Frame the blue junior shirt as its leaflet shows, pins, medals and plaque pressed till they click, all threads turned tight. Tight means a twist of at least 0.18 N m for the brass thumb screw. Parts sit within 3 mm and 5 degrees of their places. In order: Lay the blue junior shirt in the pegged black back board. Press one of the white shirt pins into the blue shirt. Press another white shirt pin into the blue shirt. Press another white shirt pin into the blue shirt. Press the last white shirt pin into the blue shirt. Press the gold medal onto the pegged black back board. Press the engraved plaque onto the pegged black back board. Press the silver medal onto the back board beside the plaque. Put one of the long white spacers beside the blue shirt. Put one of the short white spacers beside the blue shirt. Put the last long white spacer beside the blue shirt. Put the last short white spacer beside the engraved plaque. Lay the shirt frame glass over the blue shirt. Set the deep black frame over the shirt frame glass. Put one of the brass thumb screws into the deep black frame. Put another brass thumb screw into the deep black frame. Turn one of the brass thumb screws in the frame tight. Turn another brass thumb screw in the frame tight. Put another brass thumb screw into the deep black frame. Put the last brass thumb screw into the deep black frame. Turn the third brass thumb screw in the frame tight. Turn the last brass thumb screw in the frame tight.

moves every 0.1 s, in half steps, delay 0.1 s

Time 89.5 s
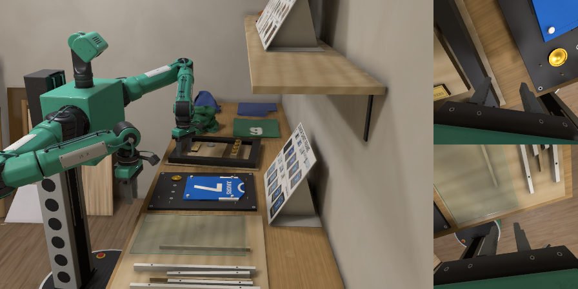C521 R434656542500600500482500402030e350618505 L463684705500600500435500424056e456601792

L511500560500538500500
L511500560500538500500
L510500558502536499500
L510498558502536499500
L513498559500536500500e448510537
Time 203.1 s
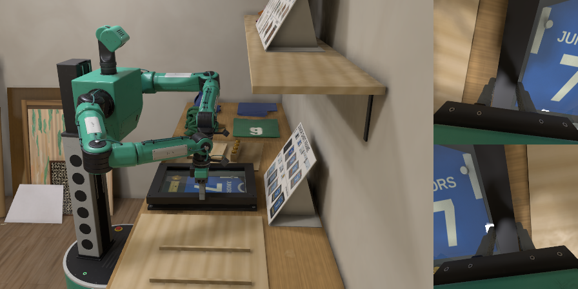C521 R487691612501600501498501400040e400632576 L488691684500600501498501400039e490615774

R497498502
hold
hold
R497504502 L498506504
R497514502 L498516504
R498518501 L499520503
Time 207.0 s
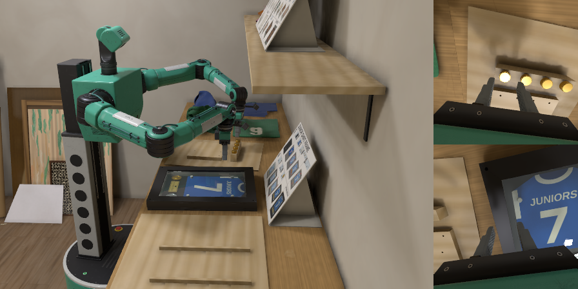C521 R509678681499600500496500400044e448633611 L528683765500600501484501401043e478611842

hold
L498514497
L498528497499500498500
L497534499
L497528499
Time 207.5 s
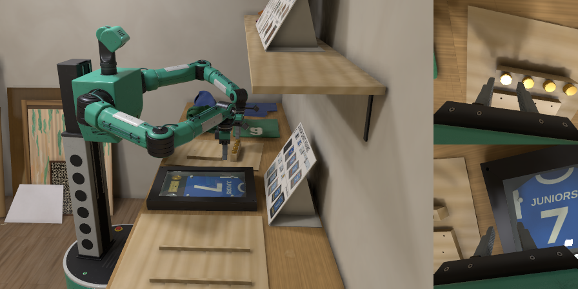C521 R510678681500600500496500400044e448633611 L528687765500600501484501401043e478614842

L497524499
L499516498
L497508499
L497502499
hold
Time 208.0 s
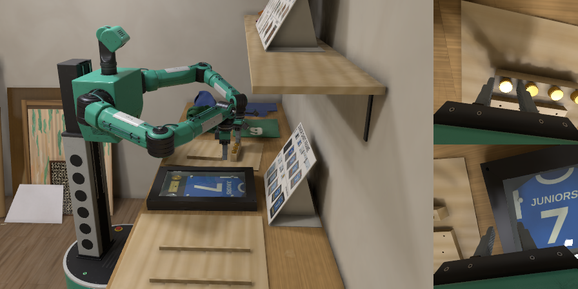C521 R510678681500600500496500400044e448633611 L528692766500600501484501401043e479616842

L497498499500500500460
L497498499500500500460
L497498499500500500467
hold
hold
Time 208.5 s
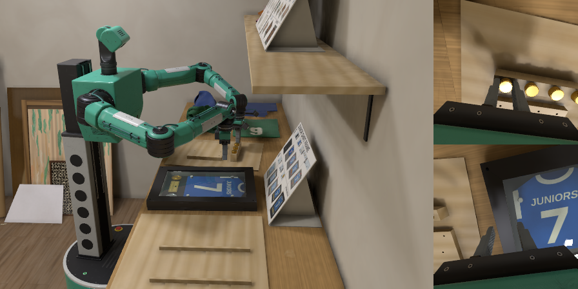C521 R509678681500600500496500400044e448633611 L528692766500600500484501401024e479616842

hold
R501500509 L497482499
R504500521 L497464499e501482497
R507500536499502498500 L499452498e501478497
R511502546499504498500 L500450500e501480497
R514504558500506500500 L499454503e501484497
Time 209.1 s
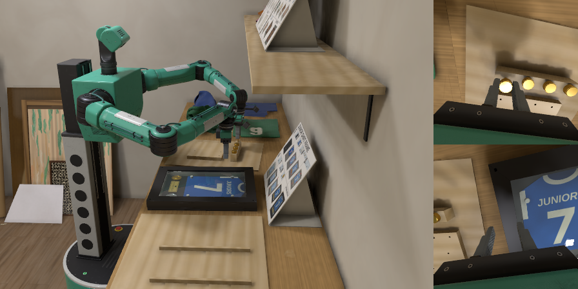C521 R511679687500600500495500400044e450633615 L528685765500600500484500401024e478613842

R515504567500506500500 L502460503e499484498
R516504571502504499500 L516474513
R517504573502506499500e530500564 L532488527502498499500
R519504572500506500500e530494567 L551494541500494500500
R519504572499506498500 L566498552500492500500
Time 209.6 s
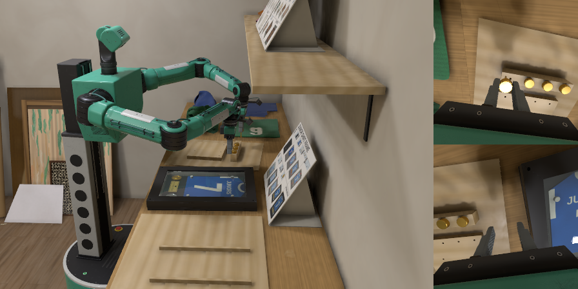C521 R516680706500600500489500401044e458634629 L534678770500600501485501401024e477609843

R516504568 L574498561500492500500
R515502562502504499500 L577496562502492499500
R513502552502504499500 L572496558501492497500
R509502542501504497500 L565498551501492497500e513502477
R506500534 L554496541502494499500
